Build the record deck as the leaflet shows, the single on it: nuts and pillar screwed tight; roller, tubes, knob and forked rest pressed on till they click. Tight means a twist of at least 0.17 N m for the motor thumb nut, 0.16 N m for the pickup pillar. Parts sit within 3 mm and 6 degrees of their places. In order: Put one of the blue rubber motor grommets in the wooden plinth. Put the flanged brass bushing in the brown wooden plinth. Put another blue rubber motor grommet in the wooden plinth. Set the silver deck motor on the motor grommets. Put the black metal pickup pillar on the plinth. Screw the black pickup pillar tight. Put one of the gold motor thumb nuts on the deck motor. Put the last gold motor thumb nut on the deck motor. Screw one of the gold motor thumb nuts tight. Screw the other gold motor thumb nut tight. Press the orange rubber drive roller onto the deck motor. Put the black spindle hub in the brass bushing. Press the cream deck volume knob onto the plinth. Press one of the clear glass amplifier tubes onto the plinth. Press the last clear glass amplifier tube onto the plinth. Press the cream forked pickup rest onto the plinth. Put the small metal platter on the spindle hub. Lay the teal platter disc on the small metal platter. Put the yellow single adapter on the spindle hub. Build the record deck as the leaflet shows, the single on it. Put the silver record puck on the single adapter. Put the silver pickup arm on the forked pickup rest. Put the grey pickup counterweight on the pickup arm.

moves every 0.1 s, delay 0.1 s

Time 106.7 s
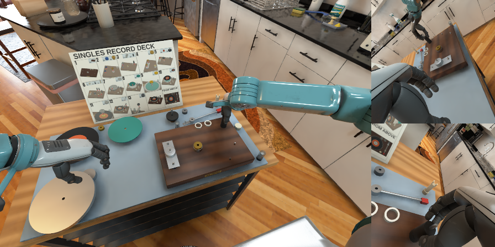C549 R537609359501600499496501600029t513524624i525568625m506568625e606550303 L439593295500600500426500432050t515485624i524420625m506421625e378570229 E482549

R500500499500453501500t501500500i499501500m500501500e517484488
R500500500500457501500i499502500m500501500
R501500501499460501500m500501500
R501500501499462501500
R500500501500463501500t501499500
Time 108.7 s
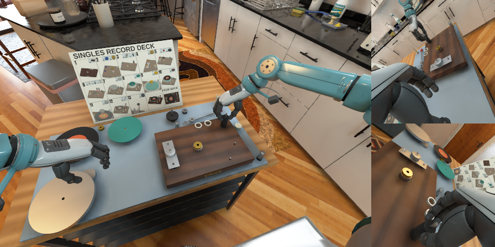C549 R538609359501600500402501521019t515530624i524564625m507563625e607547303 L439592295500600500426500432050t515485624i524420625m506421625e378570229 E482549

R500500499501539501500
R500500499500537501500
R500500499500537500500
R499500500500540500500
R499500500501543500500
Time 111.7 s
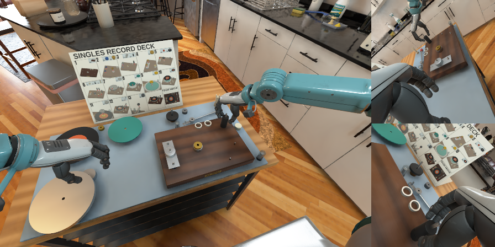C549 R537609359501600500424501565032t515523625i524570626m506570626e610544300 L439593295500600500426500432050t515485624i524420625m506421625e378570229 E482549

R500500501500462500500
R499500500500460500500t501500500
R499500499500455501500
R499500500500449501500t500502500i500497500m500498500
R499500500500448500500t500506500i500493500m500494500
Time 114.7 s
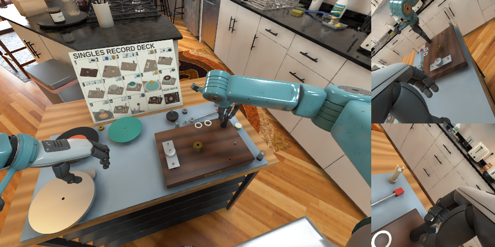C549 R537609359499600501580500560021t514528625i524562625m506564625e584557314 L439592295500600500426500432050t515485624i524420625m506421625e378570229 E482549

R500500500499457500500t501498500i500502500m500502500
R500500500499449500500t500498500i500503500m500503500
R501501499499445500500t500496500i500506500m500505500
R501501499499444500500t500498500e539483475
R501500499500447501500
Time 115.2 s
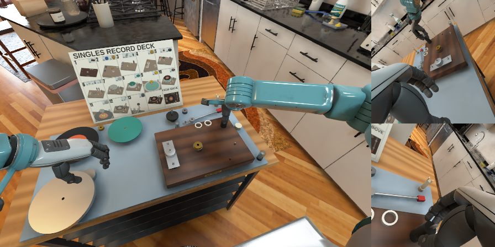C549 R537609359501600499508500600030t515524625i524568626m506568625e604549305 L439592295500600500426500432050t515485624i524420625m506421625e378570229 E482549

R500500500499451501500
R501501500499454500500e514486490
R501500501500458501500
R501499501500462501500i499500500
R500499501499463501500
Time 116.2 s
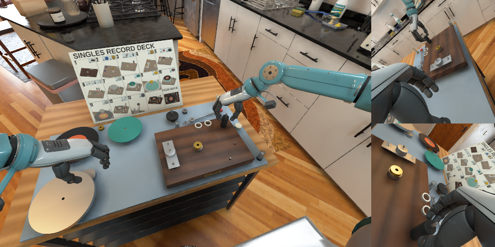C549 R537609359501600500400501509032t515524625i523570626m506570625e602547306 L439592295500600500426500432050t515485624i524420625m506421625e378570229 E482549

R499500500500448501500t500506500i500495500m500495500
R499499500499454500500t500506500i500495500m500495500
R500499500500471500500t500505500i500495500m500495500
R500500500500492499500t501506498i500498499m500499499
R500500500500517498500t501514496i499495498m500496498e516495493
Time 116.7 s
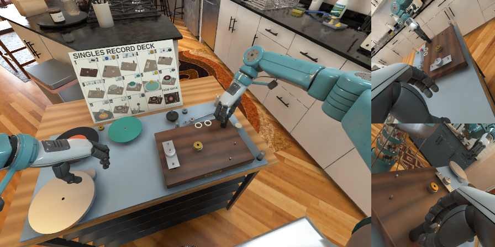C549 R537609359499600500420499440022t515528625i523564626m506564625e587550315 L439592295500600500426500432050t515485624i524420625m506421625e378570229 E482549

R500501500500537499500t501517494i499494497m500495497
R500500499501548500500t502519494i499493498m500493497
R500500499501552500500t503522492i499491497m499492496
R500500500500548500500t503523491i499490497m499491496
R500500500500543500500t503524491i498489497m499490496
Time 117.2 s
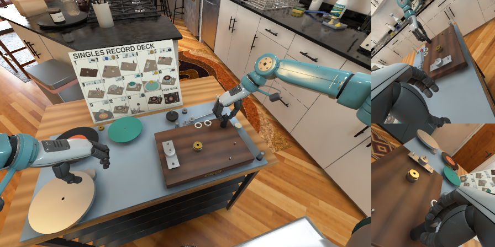C549 R538610359501600500401501510018t514531624i524564625m506563624e605547304 L439592295500600500426500432050t515485624i524420625m506421625e378570229 E482549

R500500500500540500500
R499500500501538500500i498488497
R499500500500537500500
R499500500500538501500t504522492i498489497m500491497
R500500500500541500500t504521493i498490497
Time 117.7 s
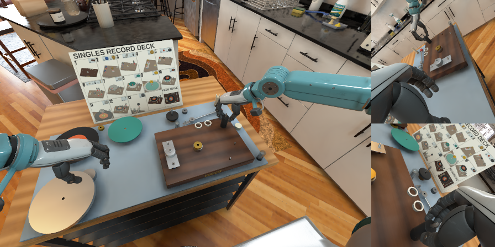C549 R537610359501600499431501573018t514531624i524563625m505563624e611545299 L439592295500600500426500432050t515485624i524420625m506421625e378570229 E482549

R500500501500544500500t504520494i498491497m500492498
R500500501501548500500t504518494m501493497
R500500501501553499500t504517495i499492498m501494498e473511521
R500500501500555499500t503516495i499493498
R500499501500556499500
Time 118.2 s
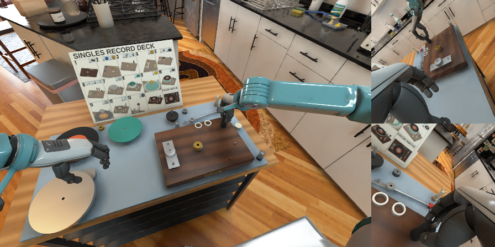C549 R537610359499600500512500599018t515530624i524563625m506563625e600551307 L439592295500600500426500432050t515485624i524420625m506421625e378570229 E482549

R500499501500554499500t503515496m500495498
R500499501500549499500i499494498e459511519
R500499500500534499500t504515496
R500499500499515499500
Rt504514496
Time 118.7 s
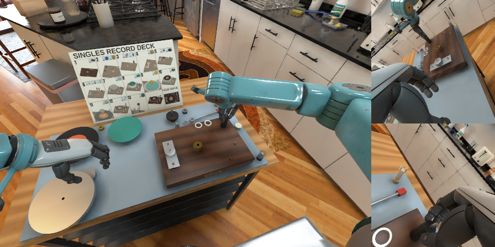C549 R537609359499600501579500562019t514530624i524563625m507563625e585556314 L439592295500600500426500432050t515485624i524420625m506421625e378570229 E482549

hold
Rt504512496i499495498m500496498
R500499501500501499500t502506498i499498499m500498499
R500499501500502499500t499500500i500500501m500501500
R500499501500492500500t500499500i500501500
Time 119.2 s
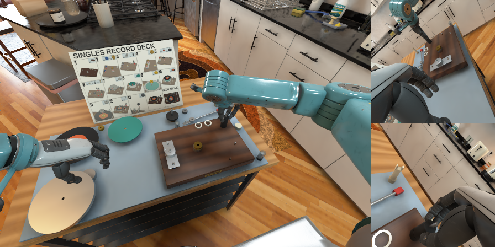C549 R537609359500600500580500560020t514529624i524564625m507564625e584556315 L439592295500600500426500432050t515485624i524420625m506421625e378570229 E482549

R500500500499477500500t500499500i500502500m500502500
R501501500499464500500t501498500i500503500m500502500
R501500500500457500500t500497500i500504500m500504500
R501500499500453500500t500496500i500503500e537485481
R501501499499452500500t500497500i500503500
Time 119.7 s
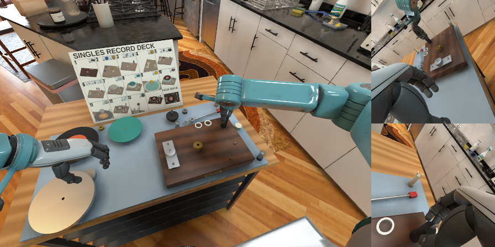C549 R537609359500600500536500593028t514525624i524568625m507568625e598551308 L439592295500600500426500432050t515485624i524420625m506421625e378570229 E482549

R501501500499453500500t501499500
R500501499499453501500t501502500i500499500
R500501499499456501500t501506500i500495500m500496500
R501500500499461501500
R501500501500474501500t500505500i500495500m500496500
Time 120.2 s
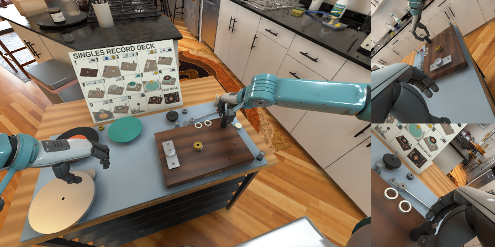C549 R537610358501600500454501589025t515527624i524566625m507567625e610546300 L439592295500600500426500432050t515485624i524420625m506421625e378570229 E482549

Rt500504500m500496500
Rt500507498i499497499m500498499
Rt501517495i499493498m499494498
R500500501500508500500t502523492i498490497m499491496
R500500501500520500500e496500504
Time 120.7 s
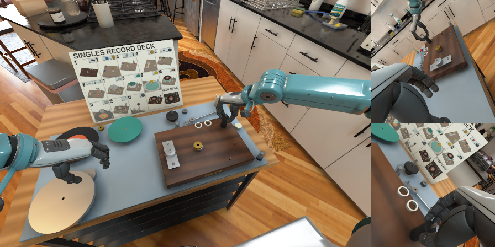C549 R537609359500600500441500581019t516530624i524563625m506564625e611546299 L439592295500600500426500432050t515485624i524420625m506421625e378570229 E482549

R500500501500530500500i498489497m500491497
R500500501500536500500
R500499501500538500500t501520493i499490497m500492497
R500499501501538500500t501519494i499491497m500493497
R500500501501539499500t501518494i499492497
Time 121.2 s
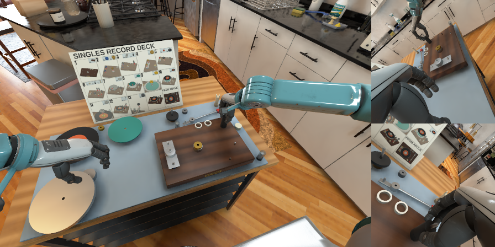C549 R537610359499600499496501600018t515530624i524563625m506563625e604550305 L439592295500600500426500432050t515485624i524420625m506421625e378570229 E482549

R500499501500539499500t501516495i498493498m500494498e471508519
R500499501500538499500i498494498m500495498
R500499501500538499500t502515496
R501499500500536500500
R501499500500532500500
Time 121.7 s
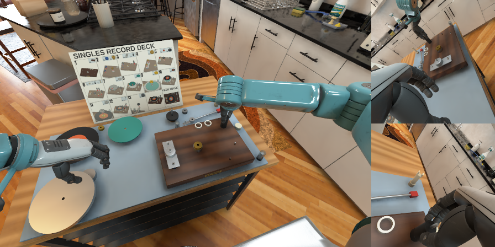C549 R537610359500600500562501579019t515530624i524563625m506564625e588555313 L439592295500600500426500432050t515485624i524420625m506421625e378570229 E482549

R500499500500521499500
hold
hold
R501499500500502500500t501513496i499494498m500495498
R501499500500500500500t501506498i500497499m500498499
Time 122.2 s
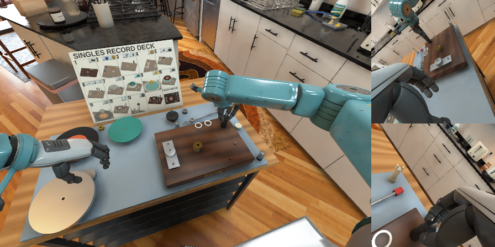C549 R537610359500600500580500561019t515530624i524563625m506563625e584557315 L439592295500600500426500432050t515485624i524420625m506421625e378570229 E482549

R500499500500486500500t500499500i500501500m500501500e512493497
R500499500500470500500
R501500500500458500500t500499500i500502500m500502500
R501501500500451500500t500498500i500503500m500502500
R500501500499449501500t500497500i500504500m500504500e541484478
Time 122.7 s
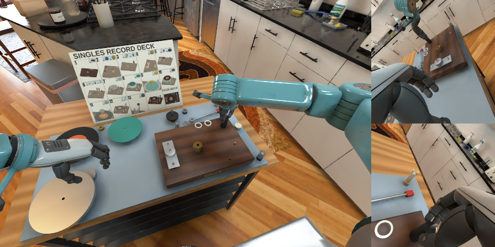C549 R537610359500600500544500590024t515527625i524565625m506565625e597553309 L439593295500600500426500432050t515485624i524420625m506421625e378570229 E482549

R500500499499449501500t500502499i500498500m500498500
R500500499500453501500t500505499i500499500m500499500
R500500499500461501500t501513497i499495499m500495499
R500500500500477501500t500499500i500497500m500497500
R500500501501491501500t500506499i500496499m500497499
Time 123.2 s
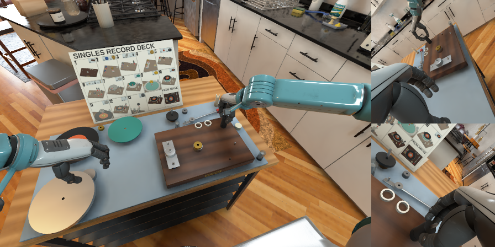C549 R537609359501600500466500594021t516529624i523565625m506565625e609547301 L439592295500600500426500432050t515485624i524420625m506421625e378570229 E482549

R500500501t500516495i499492497m500493497
R500500500500502500500t500519494
R500500501499512500500t500517495i499494498
R500500501500524500500i499493498m500494498
R500500501500533500500t501519494i499491498m499492497e484506513
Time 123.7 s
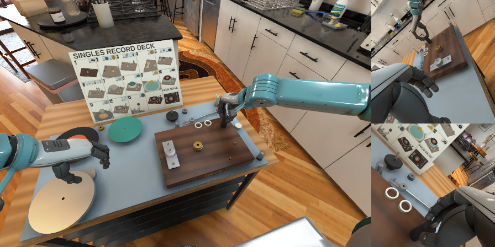C549 R537610359500600500473500596019t515530624i524563624m506563624e607548302 L439592295500600500426500432050t515485624i524420625m506421625e378570229 E482549

R500499501500537500500t502522493i498490498m499491497
R500499501500539499500t503524491i498489497m499490496
R500500501501540499500
R501500501501540499500t504522493i498491497m500491497e469509517
R501499500500539500500t505520493i498493497
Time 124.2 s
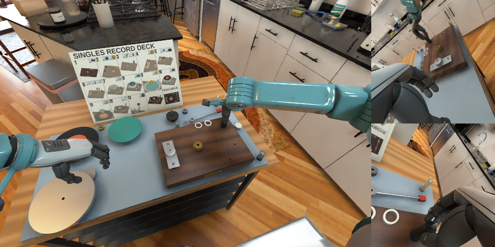C549 R537610359500600500534500594018t513530624i524562625m506563624e597552309 L439592295500600500426500432050t515485624i524420625m506421625e378570229 E482549

R501499500500536500500t507519494m500492497
R501500500500530499500t509517495i499494498m500493497
R500499500500517499500t510516495
R499499500500506500500m500496498
Rt511515496i498493498
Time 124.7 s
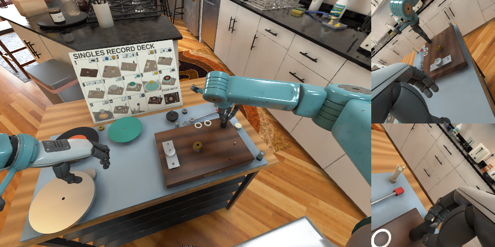C549 R538610359500600500579500561017t510530623i524563625m506562624e584557314 L439593295500600500426500432050t515485624i524420625m506421625e378570229 E482549

hold
Rt509512497i498494498m500497499
Rt503504499i500498499m500499499
Rt500499500i501500500m500501500
Rt500499500i500501500m500501500
R499500501t500499500i500502500m500502500
R499500501t501498500i500503500m500502500
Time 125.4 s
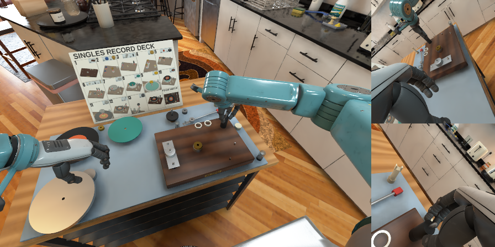C549 R537610359500600500580500561021t510528624i525564625m506563624e584557315 L439593295500600500426500432050t515485624i524420625m506421625e378570229 E482549

Rt501496500i500504500m500504500
hold
Rt501498500
Rt503499500i500501500m500502500
R500500500500498500500m500502501
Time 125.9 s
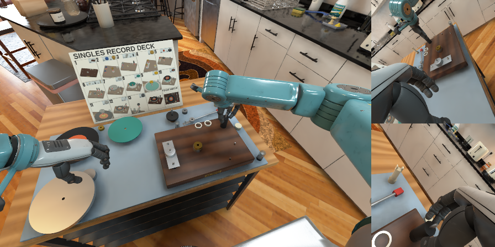C549 R537610359500600500579500561029t511524624i524569625m506568624e584557315 L439593295500600500426500432050t515485624i524420625m506421625e378570229 E482549

R500500500500485500500t503499501
R500500500500471500500e524490493
R501500500500464500500i499501500
R501500500500465500500
R500500499500478500500
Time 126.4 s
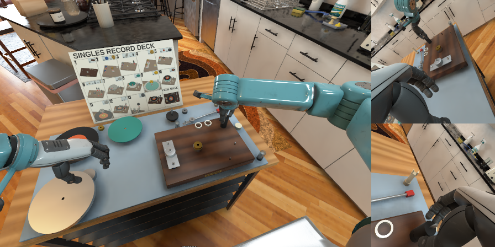C549 R537609359500600500547500588031t514523625i524569625m506570625e595552310 L439592295500600500426500432050t515485624i524420625m506421625e378570229 E482549

R500501499500492500500
hold
Rt501500500
Rt501504500i500499500m500497500
Rt501506500i500496500m500495500
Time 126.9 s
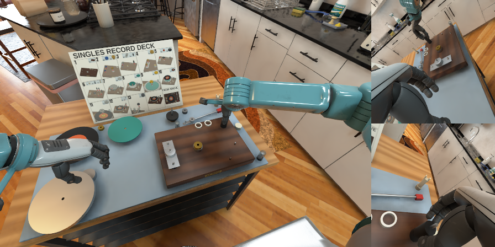C549 R537609359500600500535500594030t515524625i524570625m506569625e597552309 L439592295500600500426500432050t515485624i524420625m506421625e378570229 E482549

Rt500506500m500495500
Rt500505500i500496500m500495500
Rt500500499i500496500m500495500
Rm501500500
Ri500496500m500500499
R500499500i500496500
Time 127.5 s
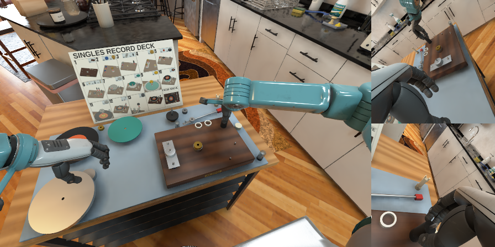C549 R537609359500600500536500593022t515526624i524563625m507564625e597552309 L439592295500600500426500432050t515485624i524420625m506421625e378570229 E482549

Rt501509498i500498499m500494498
Rt501516496i499495498m500491497
R500500500
Rt501517496i499493498m499492497
hold
Rt501517495i499492498m499491497
Rt501518495
R500500500500505500500i498492497m500490496
R500500500500510500500t502519494
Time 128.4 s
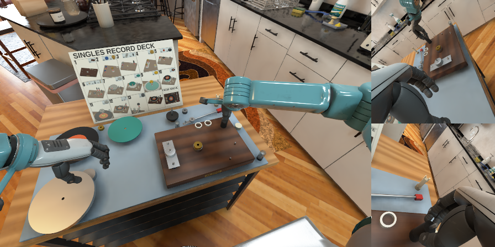C549 R537609359500600500535500594018t515529624i524562625m506562625e597552309 L439592295500600500426500432050t515485624i524420625m506421625e378570229 E482549

R500500500500514500500
R500500500500516500500t503521493i499492497m499489495
R500500500500517500500t505523492i499491497m499488495
R501500500500517500500t506523492i498491497m499487495e486501507
R501500500500517500500t507523492
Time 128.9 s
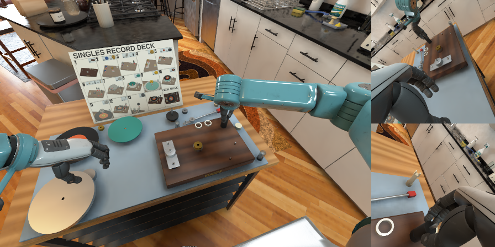C549 R537609359500600500560500580017t511530624i524561625m506563625e590554313 L439592295500600500426500432050t515485624i524420625m506421625e378570229 E482549

R501500500500517500500t508523492
R500500500500515500500
R500500500500513500500t510523492i498490497
hold
R500500500500503500500t512523492m500488494
